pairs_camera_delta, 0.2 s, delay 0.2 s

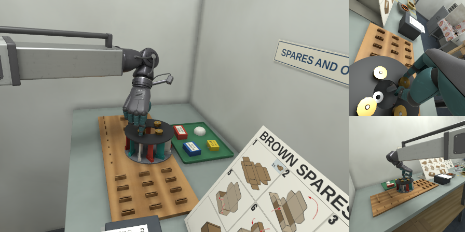R -106 46 752, -8 90 44, -9 43 -90, 4, tips 15 29 121, 16 65 123, 7 32 70, -8 28 65, -16 31 57. Base. Camera 1335, 9 -90 -43

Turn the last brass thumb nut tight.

position x=+0 y=-1 z=+0 rotation rx=+2.8 ry=-29.8 rz=-14.1 grip=-1 thumb thumb_x=+0 thumb_y=-1 thumb_z=+0 index index_x=+1 index_y=+1 index_z=+0 middle middle_x=+0 middle_y=+0 middle_z=+0 ring ring_x=+0 ring_y=+0 ring_z=+1 little little_x=+0 little_y=+0 little_z=+1
